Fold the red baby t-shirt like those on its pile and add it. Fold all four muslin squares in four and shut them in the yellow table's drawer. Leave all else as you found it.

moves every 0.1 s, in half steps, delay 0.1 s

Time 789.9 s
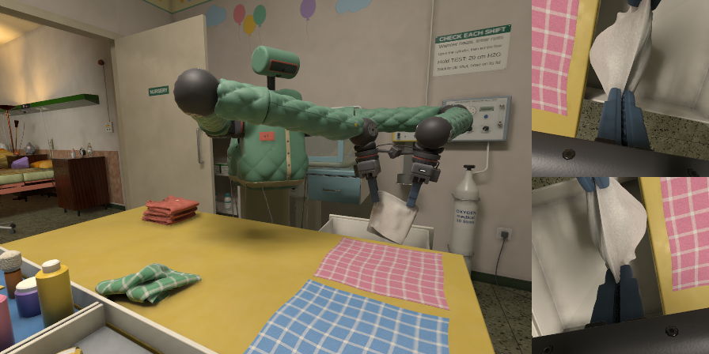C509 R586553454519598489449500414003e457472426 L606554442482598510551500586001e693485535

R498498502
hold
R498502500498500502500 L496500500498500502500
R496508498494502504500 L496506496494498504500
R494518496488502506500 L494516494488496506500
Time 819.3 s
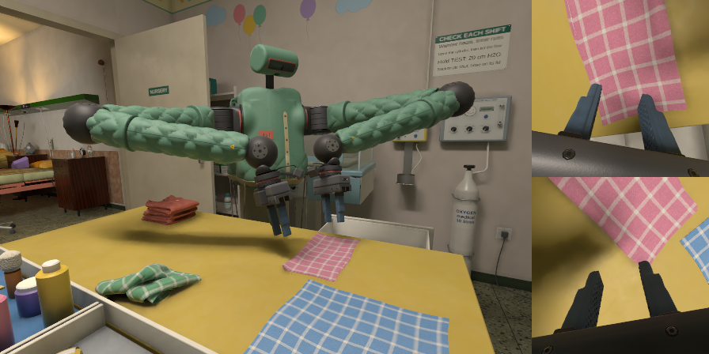C509 R510563415523596482541474413039e375487447 L549563436502596471453526584040e662472489

R518498520514528500500 L514498468510532510500
R518498520512528500500 L512498468510532508500
R522498520512530500500 L510498468510534508500e502506502
R522498520510530498500 L508498468508534506500
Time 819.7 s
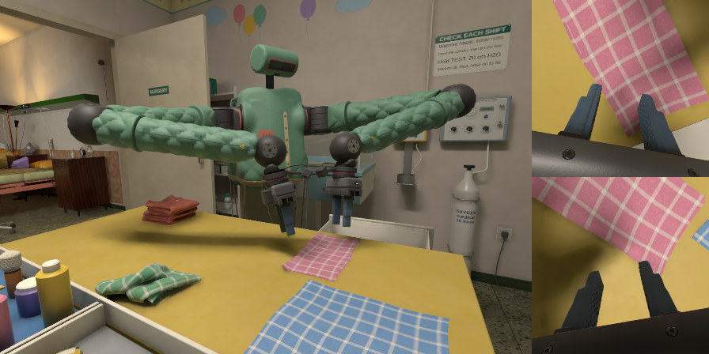C509 R514564418519597487522483404039e380488444 L552563429489597479472517595040e666473493

R522500518510530498500 L506498470508534504500
R522500518510530498500 L504500474508534504500
R522498516508530498500 L502500474508534504500
R520498514508532496500 L500500476508534502500
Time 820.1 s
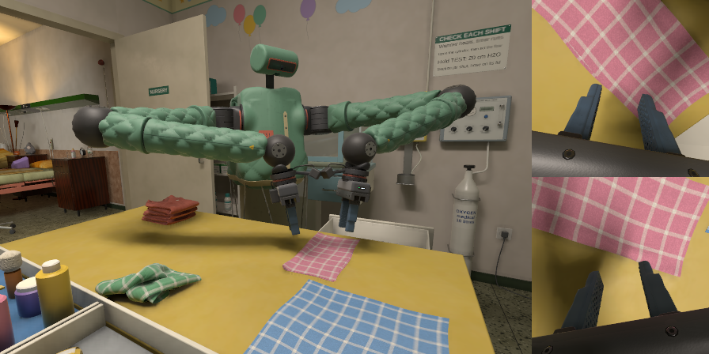C509 R519564422518598490500490400039e385490441 L553564422482598490496510599040e666474493

R522500514506532496500e524510488 L496500480508534500500e480512476
R520504514506532496500e526510488 L494502482506534500500e474512472
R522506512506532498500 L494504482506534500500e476516474
R522508510506532498500 L496508484506534500500e476522474
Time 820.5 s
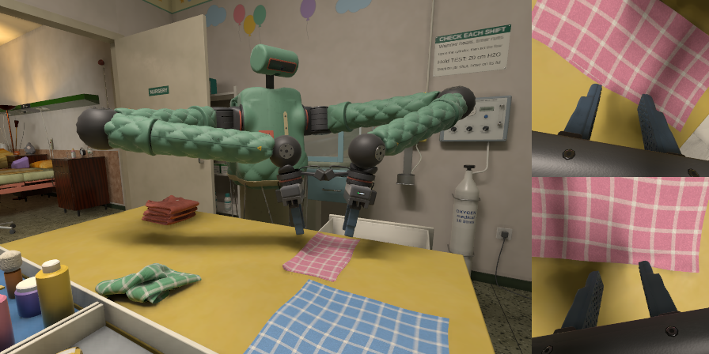C509 R523565424518598491477495403039e389491439 L552565418480598500521505598040e663475489

R524510510504532496500 L494510486506534500500e470522470
R520510510502528496500 L494510488504532500500
R516510508502524498500 L496508488502526500500
R514502504502518498500 L496502492502520500500
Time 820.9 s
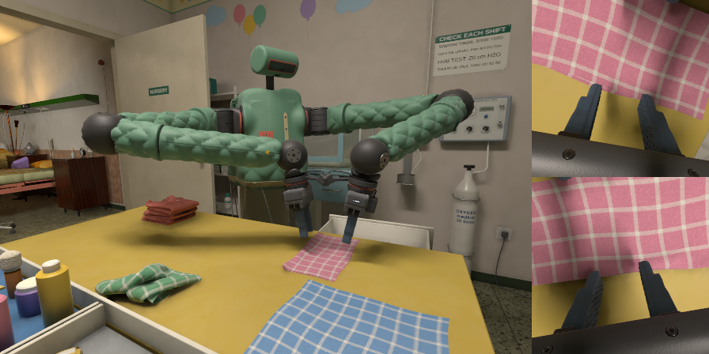C509 R528567425518598490456499410039e393495437 L551567414481598508543501590040e658478485

R510504504502512500500 L498504496500512498500
R506500504500506500500 L498500500500506498500
L500498502500502500500
hold
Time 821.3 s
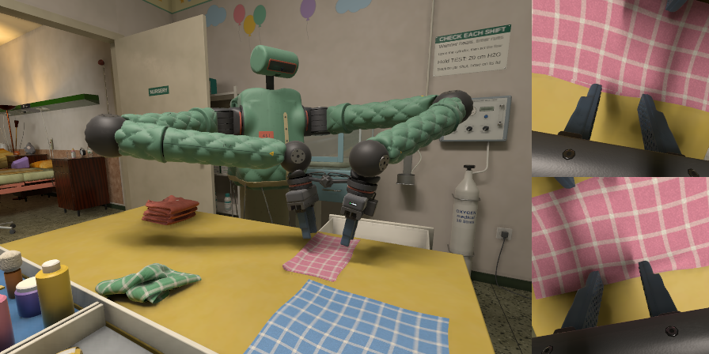C509 R530568426518598489449500414039e395496436 L551568413483598510551500586040e656479483

R498498502
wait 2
L498498502
R498498502
hold
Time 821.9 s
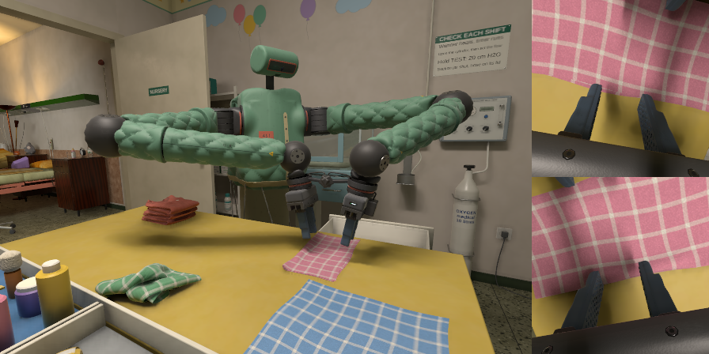C509 R529568426518598489450500414039e395496436 L551568413482598510551500586040e656479483

hold
hold
R502510500 L500506504
R504522498 L500518504
R504528498 L500524504
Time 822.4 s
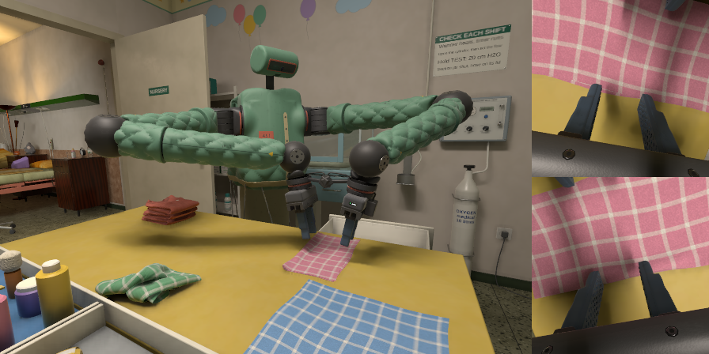C509 R529569426518598489450499414039e395497437 L551569413482598510550500586040e656480483

R504526498 L498524502e490518490
R504526500 L498522502e490516490
R504524500 L500520504e490516490
R502518502 L500514506
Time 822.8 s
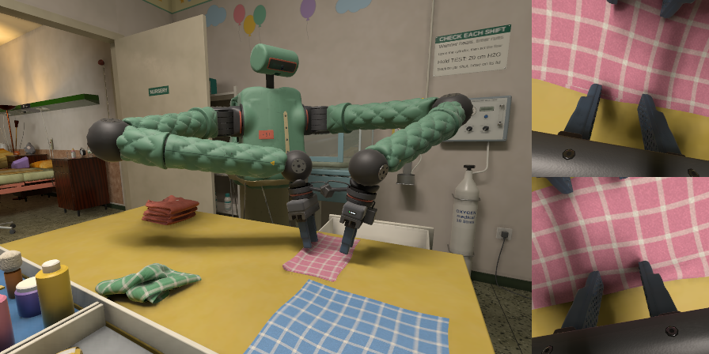C509 R530575425518598489450500414039e396499436 L550574413482598510550500586040e656482482

hold
R500496502
L500498502
hold
hold
